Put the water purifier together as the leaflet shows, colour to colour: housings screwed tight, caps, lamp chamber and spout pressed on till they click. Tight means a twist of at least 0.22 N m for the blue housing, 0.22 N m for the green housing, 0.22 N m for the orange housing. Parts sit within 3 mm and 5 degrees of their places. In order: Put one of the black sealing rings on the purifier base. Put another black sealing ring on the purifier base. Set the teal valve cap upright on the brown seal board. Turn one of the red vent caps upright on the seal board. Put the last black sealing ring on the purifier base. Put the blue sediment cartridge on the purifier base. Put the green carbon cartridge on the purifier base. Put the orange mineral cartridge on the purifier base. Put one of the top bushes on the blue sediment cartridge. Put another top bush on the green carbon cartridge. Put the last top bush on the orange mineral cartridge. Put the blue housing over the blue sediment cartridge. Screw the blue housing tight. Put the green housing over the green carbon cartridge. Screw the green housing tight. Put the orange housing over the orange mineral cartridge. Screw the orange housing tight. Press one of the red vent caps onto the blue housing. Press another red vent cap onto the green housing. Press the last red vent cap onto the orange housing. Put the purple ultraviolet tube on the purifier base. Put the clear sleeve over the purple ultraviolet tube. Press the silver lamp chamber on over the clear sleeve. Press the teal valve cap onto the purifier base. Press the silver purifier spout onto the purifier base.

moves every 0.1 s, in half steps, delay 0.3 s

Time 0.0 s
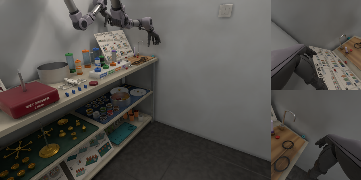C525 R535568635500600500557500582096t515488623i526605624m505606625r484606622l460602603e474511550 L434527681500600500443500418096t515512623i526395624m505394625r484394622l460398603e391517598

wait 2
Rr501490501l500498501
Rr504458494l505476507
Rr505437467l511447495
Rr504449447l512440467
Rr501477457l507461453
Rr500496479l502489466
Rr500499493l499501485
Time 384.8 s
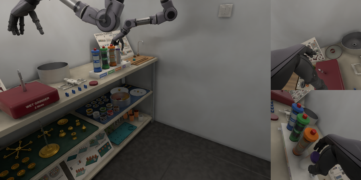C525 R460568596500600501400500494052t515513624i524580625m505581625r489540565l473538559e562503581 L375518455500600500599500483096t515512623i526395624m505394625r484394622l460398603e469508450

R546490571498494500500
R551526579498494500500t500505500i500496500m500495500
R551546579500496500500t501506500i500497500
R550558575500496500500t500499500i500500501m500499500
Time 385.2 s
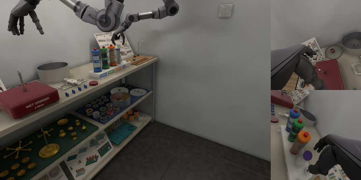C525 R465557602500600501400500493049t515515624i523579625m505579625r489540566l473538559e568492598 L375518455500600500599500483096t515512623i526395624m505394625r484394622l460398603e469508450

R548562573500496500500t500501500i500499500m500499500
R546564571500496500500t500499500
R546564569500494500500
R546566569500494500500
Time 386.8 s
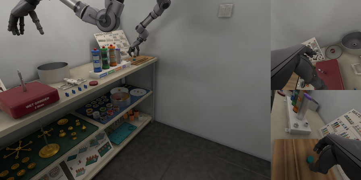C525 R493594646500600500402500483040t515520624i523575625m505575625r489540566l473538559e555483618 L375518455500600500599500483096t515512623i526395624m505394625r484394622l460398603e469508450

R498532500t500501500i500499500m500498500
R500522500t500504500i500496500m500495500
R500514500
Rt500504500i500496500m500496500
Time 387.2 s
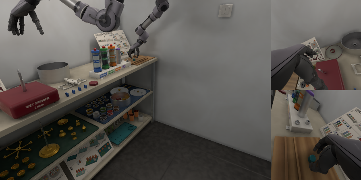C525 R493599646500600500402500481040t515520624i523575625m505575625r489540566l473538559e552488616 L375518455500600500599500483096t515512623i526395624m505394625r484394622l460398603e469508450

R500502500t500502500i500499500m500499500
Rt500506499i500497500m500497499r500500499l500500499
Rt500501500i500498500m500498500r500500501l500500501
Rt500503500i500495500m500495500l500500501
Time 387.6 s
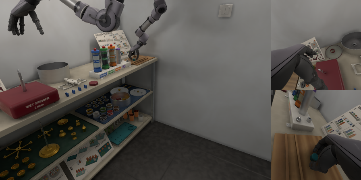C525 R493602646500600500402500481032t515523624i523571625m505570625r489540566l473538559e548491614 L375518455500600500599500483096t515512623i526395624m505394625r484394622l460398603e469508451

Rt500505501i499493500m500492501r500500501l500500501
Rt500509500i499490500m500490500
Rt500506500i500498500m500499500
Rt500504498m500499498r500500499l500500499
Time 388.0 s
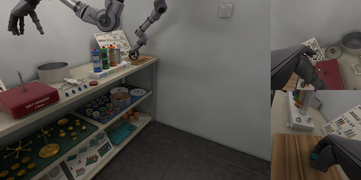C525 R493602646500600500402500481026t515526624i522568625m505567625r489540566l473538560e548491614 L375518455500600500599500483096t515512623i526395624m505394625r484394622l460398603e469508450

Rt501510496i500499498m500497497r500500497l500500497
Rt501509497i500496498m500495497
Rr500500497
R500498500t501509498i500494499m500493498r500500497l500500498
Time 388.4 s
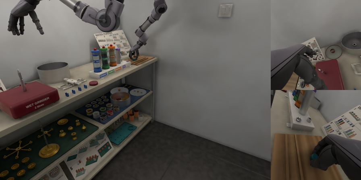C525 R493602646500600500402500481020t515529625i522564626m505564626r489540566l473538560e549491614 L375518455500600500599500483096t515512623i526395624m505394625r484394622l460398603e469508450

R500494500m500494498r500500497l500500498
R496480494i500495499r500500497l500500498
R493468484r500500497l500500498
R486462459500500498500t500508498i500497499m500496499l500501498
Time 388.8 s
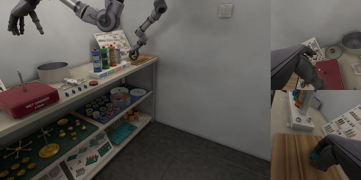C525 R493602646500600500402500481019t515529624i522564625m505564625r489540562l473538557e549491614 L375518455500600500599500483096t515512623i526395624m505394625r484394622l460398603e469508450

R478464437r500501498l500501498
R469466418t501509498m500495499r500501498l500501498
R465470414500500502500t501510498i500496499m500494498l500501498
R463470412t501511497i500495498r500501499
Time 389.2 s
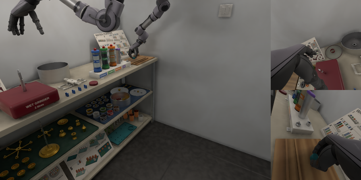C525 R492596642501600500402501481019t515529624i522563625m505563625r489540559l473538554e555487615 L375518455500600500599500483096t515512623i526395624m505394625r484394622l460398603e469508450

R465472416t501512497m500493497l500501499
R469478420r500502499
R472486430t501510498i500496500m500494498
R479500447t500508498i500497500m500495498
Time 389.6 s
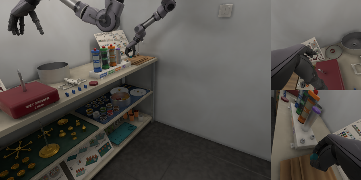C525 R485590625501600500402501481019t515529624i522564625m505563626r488541557l472539551e564488608 L375518455500600500599500483096t515512623i526395624m505394625r484394622l460398603e469508450

R486510467
R493508484i500496499
Rm500495498
R500500500
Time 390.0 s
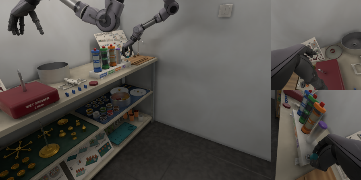C525 R479587610501600500402501481019t515529624i522564625m505563625r488543556l472540551e567493596 L375518455500600500599500483096t515512623i526395624m505394625r484394622l460398603e469508450

hold
hold
R500504500
R500506500
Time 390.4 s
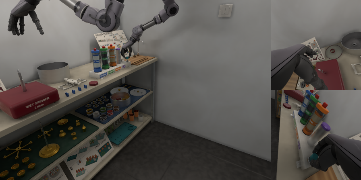C525 R478588608500600500402500481019t515529624i522564625m505563625r488543556l472540551e566495594 L375518455500600500599500483096t515512623i526395624m505394625r484394622l460398603e469508450

R498508500
R498508500
R500506500
R502504500
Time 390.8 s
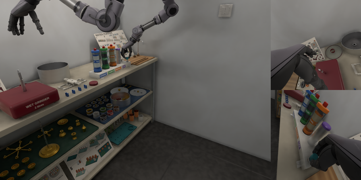C525 R478588608500600500402500481019t515529624i522564625m505563625r488543556l472540551e566496593 L375518455500600500599500483096t515512623i526395624m505394625r484394622l460398603e469508450

R502504500
R500504500
R500504500
R500506500
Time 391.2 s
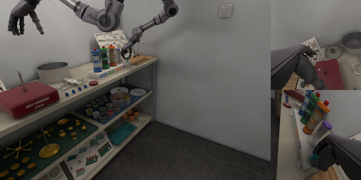C525 R478590608500600500402500481019t515529624i522564625m505563625r488543556l472540551e565496593 L375518455500600500599500483096t515512623i526395624m505394625r484394622l460398603e469508450

hold
hold
hold
R500502500t502514496i500494498m500493497r500500501
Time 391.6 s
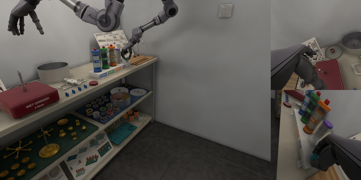C525 R478591608500600500402500481019t515529624i522564625m505563625r488543556l472540551e565497592 L375518455500600500599500483096t515512623i526395624m505394625r484394622l460398603e469508450

R500508500t503520493i499490497m500490495
R500512500t503521493m500489495
R498512500t502521493i499490497m500489496r500500499
R500514500t502524492i499489497m500488496
R500514500t502527490i499487496m500487495
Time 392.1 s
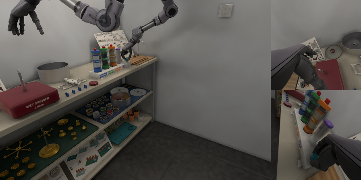C525 R478591608500600500402500481018t515530624i522563625m505563625r488543556l472540551e564497592 L375518455500600500599500483096t515512623i526395624m505394625r484394622l460398603e469508450

R500512500t503531487i499486495m500486494
R500510500i499488496m500487495
hold
R500500500t503530488
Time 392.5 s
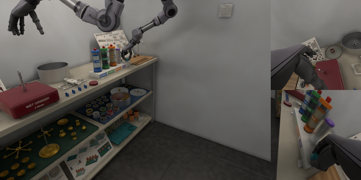C525 R478593608500600500402500481017t516529624i522561625m505561624r488543556l472540551e564498592 L375518455500600500599500483096t515512623i526395624m505394625r484394622l460398603e469508450

hold
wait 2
R498502500
hold
R500500500
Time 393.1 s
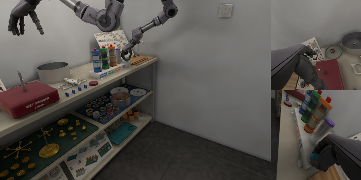C525 R478593608500600500402500481016t515530624i522561625m505561625r488543556l472540551e564498592 L375518455500600500599500483096t515512623i526395624m505394625r484394622l460398603e469508450

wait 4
Rt501516496i500493498m500493498
Rt500501500i500499500m500499500
Rt500499500i500501500m500501500
hold
Rt500500499i500501500m500501500
Ri500501500m500501500
Rt500496500i501505500m500505500r500500501
Rt500492500i501509500m500510500r500498505l500499504
Rr500497506
Rt500496500r500497507l500499504
Ri500502500r500499505l500499504
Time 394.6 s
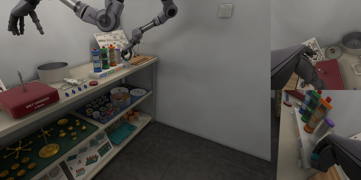C525 R478593608500600500402500481023t515526624i522565625m505565625r488543556l472540551e564498592 L375518455500600500599500483096t515512623i526395624m505394625r484394622l460398603e469508450

Rr500500504l500499504
R500488502500504500500
R502470508500510500500
R507456524500522500500l500500501
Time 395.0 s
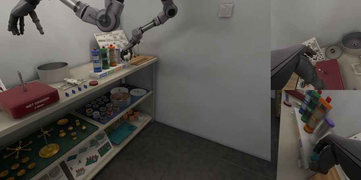C525 R478593608500600500402500481038t515520624i523573625m505574625r489540563l473539556e564498592 L375518455500600500599500483096t515512623i526395624m505394625r484394622l460398603e469508450

R515452549500536500500
R522454569500546500500t500503500i500497500m500497500
R525458586500554500500i500498500m500498500
R528460592502558500500t500500501i500499500m500499500
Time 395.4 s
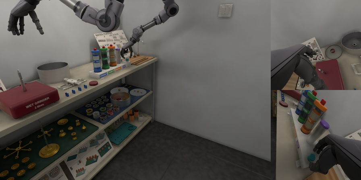C525 R479587610500600500401500489039t515520624i523573625m505574625r489540566l473538559e567495594 L375518455500600500599500483096t515512623i526395624m505394625r484394622l460398603e469508450

R530462596502560500500t500499500i500499500
R528462596502560502500t501510498i500494499m500495499r500500499l500500499
R528464600502562502500t500502500i500499500m500498500r500500501l500499500
R530462602502562500500t500508499i500497499m500496499r500500499l500500499
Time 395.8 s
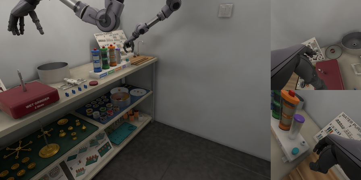C525 R484578626501600500403501526034t515522624i523571625m505572625r489540566l473538559e572485603 L375518455500600500599500483096t515512623i526395624m505394625r484394622l460398603e469508450

R530462604502562500500t500496501i500503500m500502500r500500501l500500501
R530462604502564500500
R530464602502564500500t500496501m500502501
R530466602500562500500
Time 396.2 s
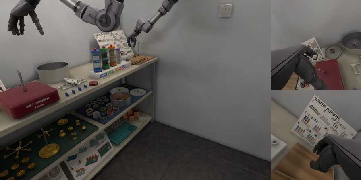C525 R490570647500600499423501564027t515526624i522568625m505569625r489540566l473537559e571472616 L375518455500600500599500483096t515512623i526395624m505394625r484394622l460398603e469508450

R532472606500562500500
R532478604502560498500
R530486598502558498500
R525494582502548498500
